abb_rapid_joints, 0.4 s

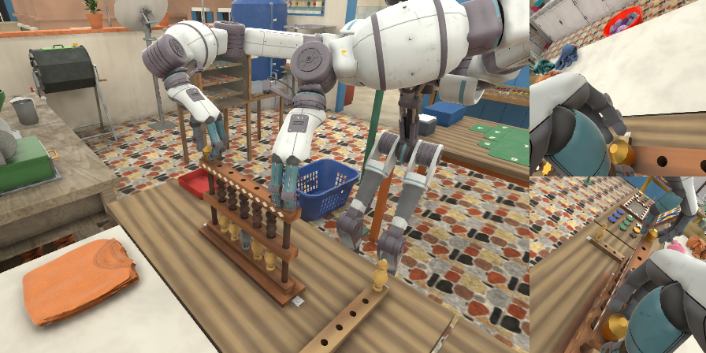R joints 127 48 -99 80 128 -71 -62, 789 -230 283, -1 -2 -100, 3 100 -2, 41, tips 21 27 153, 34 88 154, 9 89 155. L joints 142 27 -117 97 72 -76 99, 820 72 286, -1 1 -100, -90 -45 0, 40, tips 21 -28 153, 34 -88 154, 9 -88 154. Torso joints 435. Base. Camera 1247 396 623, -65 -59 -49, -67 74 0
T_ROB_R: MoveAbsJ [126.9,48.0,-98.9,80.3,128.0,-70.9,-62.1], vmax, fine, tool0;
T_ROB_R: g_MoveTo 40.9;
T_ROB_R: Set_thumb [21.5,27.0,153.1];
T_ROB_R: Set_index [33.6,88.1,154.4];
T_ROB_R: Set_middle [8.9,88.6,154.5];
T_ROB_L: MoveAbsJ [141.9,26.8,-116.9,97.4,72.5,-76.4,98.9], vmax, fine, tool0;
T_ROB_L: g_MoveTo 40.1;
T_ROB_L: Set_thumb [21.3,-27.6,153.5];
T_ROB_L: Set_index [34.0,-88.2,154.1];
T_ROB_L: Set_middle [8.8,-88.0,154.3];
Set_torso [435.4];
Set_base [0.0,0.0,0.0];

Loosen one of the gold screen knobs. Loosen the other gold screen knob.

T_ROB_R: MoveAbsJ [135.5,54.3,-109.1,95.3,109.9,-49.1,-16.7], vmax, fine, tool0;
T_ROB_R: g_MoveTo 41.0;
T_ROB_R: Set_thumb [21.7,27.1,153.2];
T_ROB_R: Set_index [33.6,88.0,154.4];
T_ROB_R: Set_middle [8.8,88.9,154.6];
T_ROB_L: MoveAbsJ [141.7,35.3,-116.8,100.0,74.6,-53.0,62.0], vmax, fine, tool0;
T_ROB_L: g_MoveTo 40.4;
T_ROB_L: Set_thumb [21.2,-27.7,153.5];
T_ROB_L: Set_index [34.0,-88.3,154.0];
T_ROB_L: Set_middle [8.7,-89.0,153.7];
Set_base [-0.1,0.0,0.0];
